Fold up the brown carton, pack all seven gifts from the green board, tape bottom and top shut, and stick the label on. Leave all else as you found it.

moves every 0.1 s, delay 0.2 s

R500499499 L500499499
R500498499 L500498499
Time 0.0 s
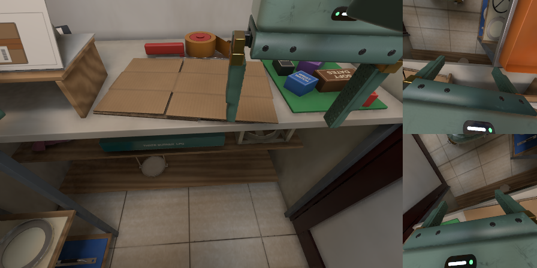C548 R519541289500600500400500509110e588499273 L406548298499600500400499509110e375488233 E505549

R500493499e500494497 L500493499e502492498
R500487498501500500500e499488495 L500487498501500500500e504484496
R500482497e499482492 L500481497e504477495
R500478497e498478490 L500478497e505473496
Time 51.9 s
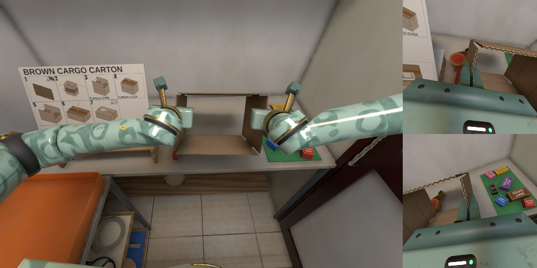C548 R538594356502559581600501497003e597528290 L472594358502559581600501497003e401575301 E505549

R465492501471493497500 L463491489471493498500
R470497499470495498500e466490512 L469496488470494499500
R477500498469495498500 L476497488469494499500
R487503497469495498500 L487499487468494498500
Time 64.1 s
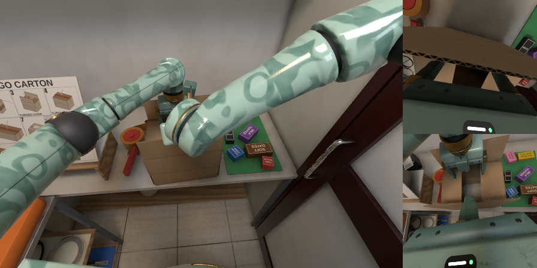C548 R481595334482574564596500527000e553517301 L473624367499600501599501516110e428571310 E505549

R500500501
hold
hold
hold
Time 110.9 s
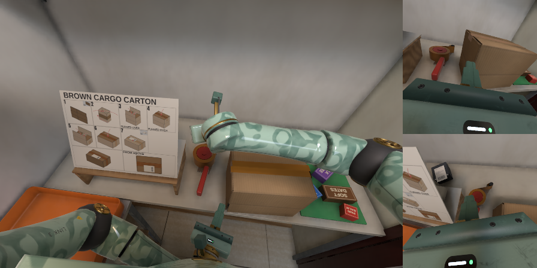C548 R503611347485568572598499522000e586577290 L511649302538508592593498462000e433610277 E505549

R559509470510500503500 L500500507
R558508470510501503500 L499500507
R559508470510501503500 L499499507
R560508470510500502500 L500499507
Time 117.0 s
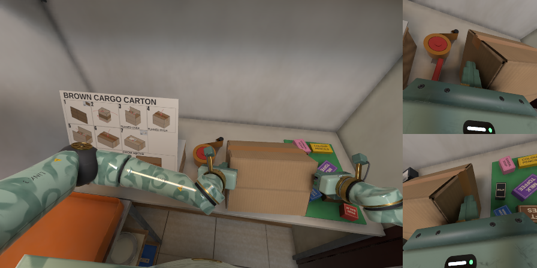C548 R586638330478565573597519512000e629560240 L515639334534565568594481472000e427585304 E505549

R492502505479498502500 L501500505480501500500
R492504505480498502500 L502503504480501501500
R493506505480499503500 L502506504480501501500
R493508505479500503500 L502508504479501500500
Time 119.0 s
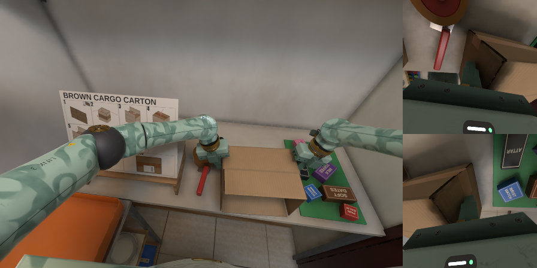C548 R583654337471596499595528491000e609559280 L512655341529596495596471494000e438577308 E505549

R497476493520500501500 L507475491519501497500
R497480493520500501500 L507479491519500496500
R497483494520500501500 L506482492519500496500
R497485494520500501500 L506484491520500497500
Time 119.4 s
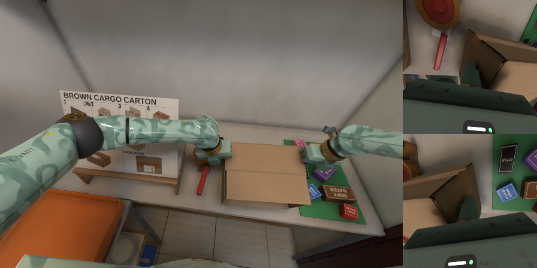C548 R583644335473593524596528499000e621551267 L513645340531593520595472486000e429572311 E505549

R497487493521499500500 L506487491520500497500
R497490492520499500500 L506489491520501497500
R497492493520499501500 L506491492520501497500
R497494493521500501500 L506493492520500497500
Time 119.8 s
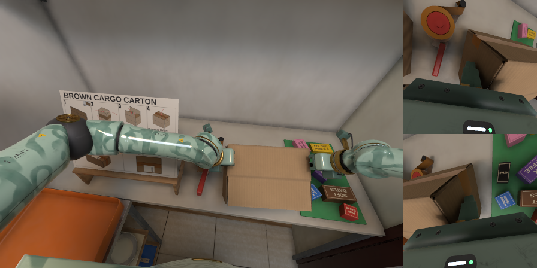C548 R585639333476583550597524507000e627551254 L514640337533583545594475478000e426575309 E505549

R497496493521500501500 L506496491520500496500
R496497492521499501500 L506498491520501496500
R496499492521499500500 L506500491520501497500
R497502492521499500500 L507502491520500497500
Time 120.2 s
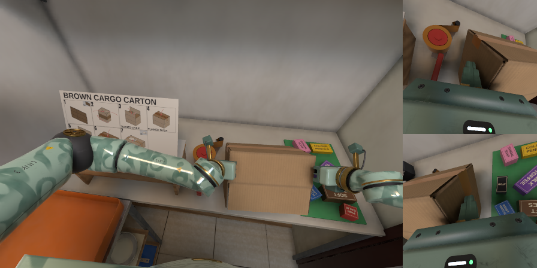C548 R586637330477565572597520513000e629559241 L515638334535566567594479472000e426583305 E505549

R497504492521499501500 L507505490520500497500
R497506491521498501500 L507506490521501497500
R496509490521498500500 L507509490521501498500
R496512490520498500500 L507512489521501498500
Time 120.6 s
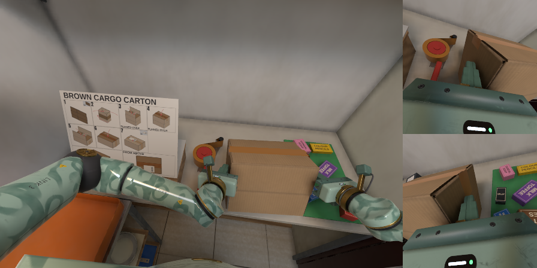C548 R587639327479546586598514517000e628567233 L516640331535547581593485468000e428590300 E505549

R496516489520499500500 L507516488520501497500
R497520489520499500500 L507519487519501497500
R496521490516498500500 L507519489516501498500
R495518493509498500500 L506517492510501498500
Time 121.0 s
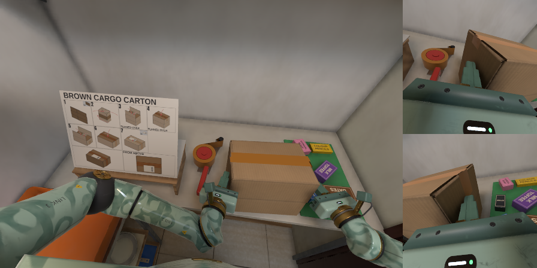C548 R588646323480517597598506519000e621583228 L517647327536518592593494465000e436602289 E505549

R494513496504498500500 L505512495
R494506498 L505505497501502499500
hold
hold
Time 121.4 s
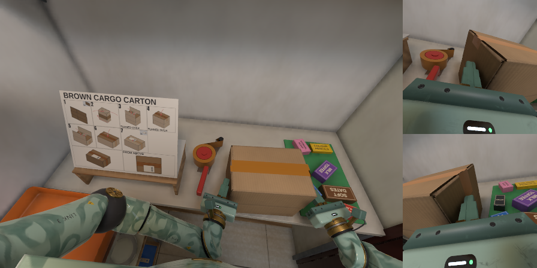C548 R589652321480508598598503520000e617589228 L517653325536508593593496464000e440606284 E505549

R499497500 L494499498500502500500
R504493499499498501500 L482497495500503501500
R509487498499498500500 L472493488500502500500
R509481497 L468490480498500497516
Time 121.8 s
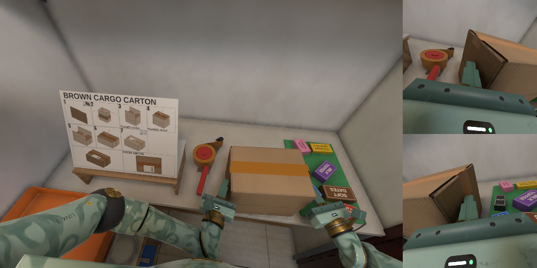C548 R589651321478508597598504521000e618588228 L514652324538509592593496463000e436605285 E505549

R505473497498499500500 L469491483493497489500e468499497
R501466497497500499500 L471493492488494481529
R494467498497500499500 L474495501484492476500
R488470501498499499500 L474496505482492473519
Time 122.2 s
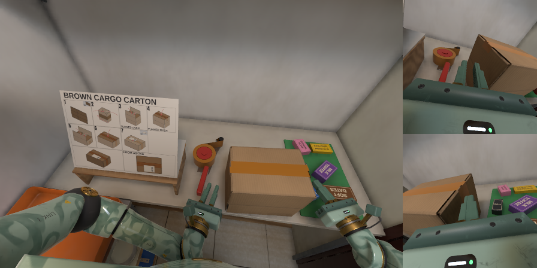C548 R592640320477511597597503522000e624578226 L502649319536513593592480467035e423605284 E505549

R482474503497499499500 L475496506482491471500
R478476504497500499500 L475497506482490470506e472495494
R471482506496500499500 L476497506482489471500e474494494
R466487508496500499500 L476497506482488472500e474494492
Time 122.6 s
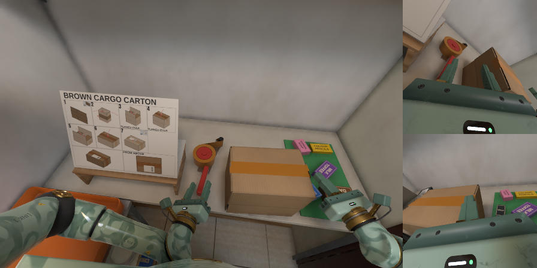C548 R585629321477516596597503523000e627570225 L491648321531524592578438490060e410603281 E505549

R462490509496499498500 L475497506483487472500e475495489
R461492509496499498500 L475497506483486472500e476494489
R460493509496499498500 L475496506483485472500e477494489
R461494509495500498500 L476497505484484473500e478494488
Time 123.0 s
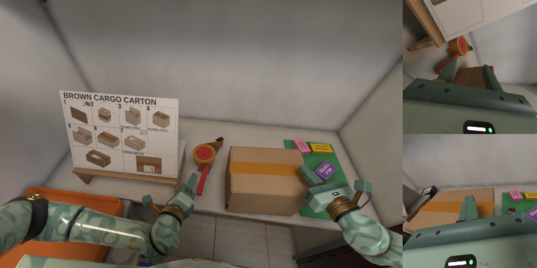C548 R570625325477522595597503523000e625575228 L481647323526536589545413521060e399601278 E505549

R461496508495500498500 L475497505485483473500e480494488
R460497508495499499500e486520523 L475497506485482473500e481493488
R460499508495499499500 L475496506485481474500e482493488
R461499509495499498500 L476496506486480475500e484493488
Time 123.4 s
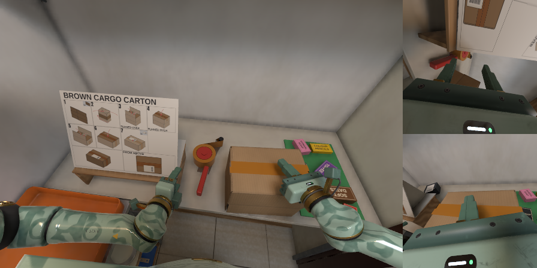C548 R553623328477529593597502524000e620584235 L471645326521547586501412548060e390598273 E505549

R461501508496499498500 L475497505486479475500e485493489
R460502507496500499500 L475497505486478475500
R459503507495500499500 L476497505487478476500
R459503508495499498500 L475496505488477476500
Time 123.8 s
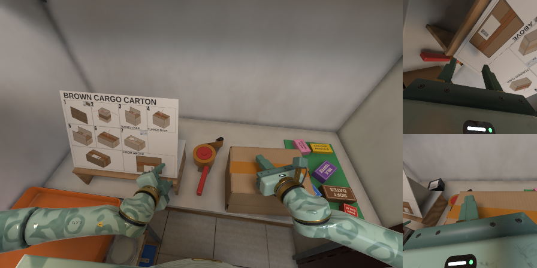C548 R537623332477535591597502524000e611593245 L461644328515558580455432558060e384595268 E505549

R459503508495499498500 L475496505489476477500
R463503506496500499500 L477497505489477479500
R476501504 L486498503493485487500
R492500501499500500500 L495499501498494495500
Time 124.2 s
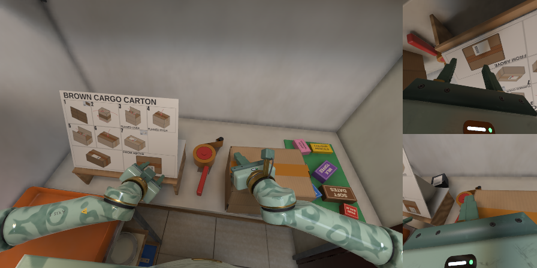C548 R520624335477542588597501525000e597602255 L451643330510567574419463545060e379592264 E505549

L500499500
hold
hold
hold
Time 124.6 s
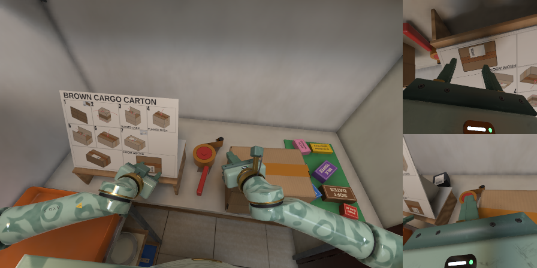C548 R518624336477542588597501525000e595603256 L449642331509568573415467541060e378592263 E505549

R486502505498500499500 L487498500496489492500e494494499
R472504509497500498500 L475496501491478483500
R463505510496500497500 L471496503489473479500
R462504508496500498500 L475497503490474480500
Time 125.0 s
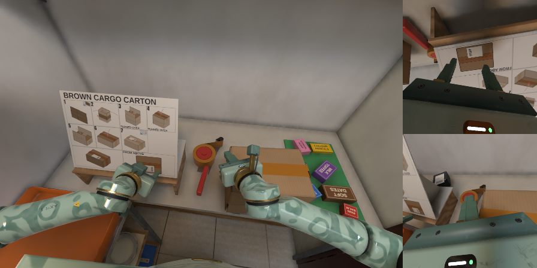C548 R512625338477544587597501525000e589604259 L444641331506571570407479529060e376590262 E505549

R476501504497500499500 L486498502494484488500
hold
L500499500500499500500
L500499499500500500500
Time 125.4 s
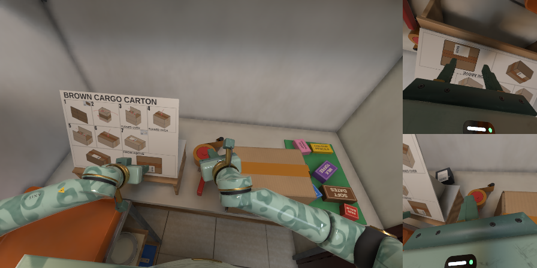C548 R502626340479549585597500525000e580607264 L438641332504577564400500506060e374588261 E505549

hold
R499500500 L500500500
hold
B498495495
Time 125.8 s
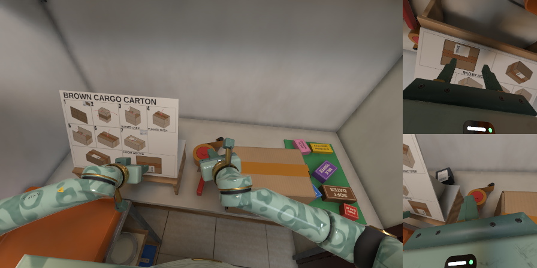C548 R502626340478549585597500525000e580607264 L438641332504577564400500506060e374587261 E505549

B495486487
B491476478
B487468471
B485462465
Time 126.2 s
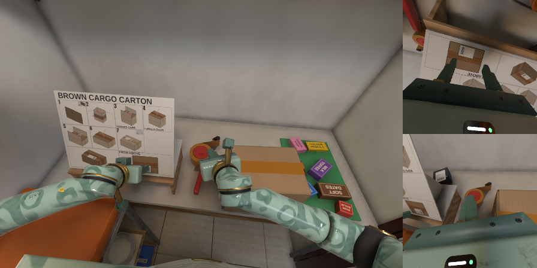C548 R502626340479549585597500525000e580607263 L438641332504577564400500506060e375587260 E505549

B484459462
B483459462
B483461463
B486466468
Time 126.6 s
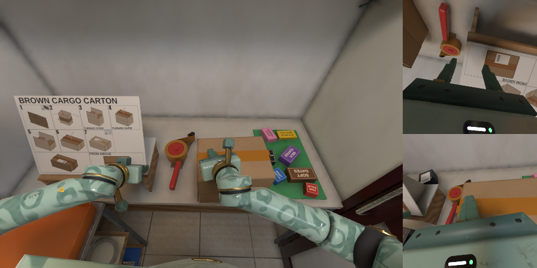C548 R502627340478549585597500525000e579607263 L438641332504577564400500506060e374587260 E505549

B489472474
B493481482
B497491491
hold
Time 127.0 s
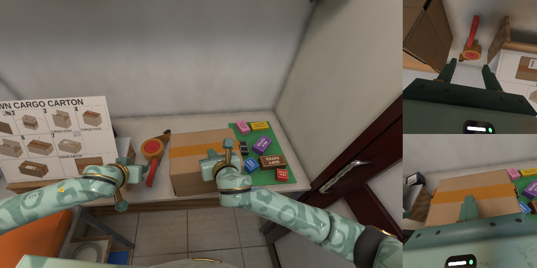C548 R502626340478548585597500525000e577607265 L437641332504577564400499506060e372588261 E505549

hold
hold
hold
hold
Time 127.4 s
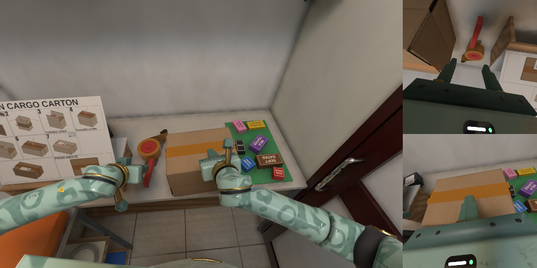C548 R502626340478549585597500525000e580607263 L438641332504577564400500506060e374588261 E505549

hold
hold
L499512508
L499524516
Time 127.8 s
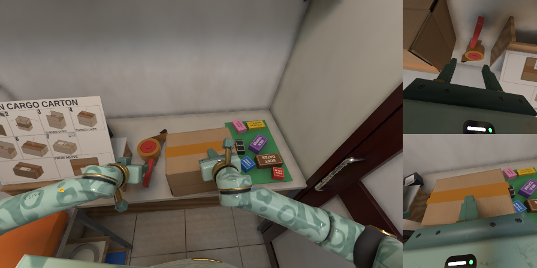C548 R502626340478549585597500525000e580607263 L438641332504577564400500506060e374588261 E505549

L499529520
L497529521
L497529520
L498530520
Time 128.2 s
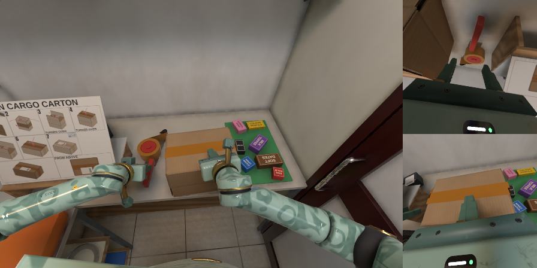C548 R502626340478549585597500525000e579607263 L437652340504577564400500506060e378592263 E505549

L498530520
L498527519
L499517512
hold
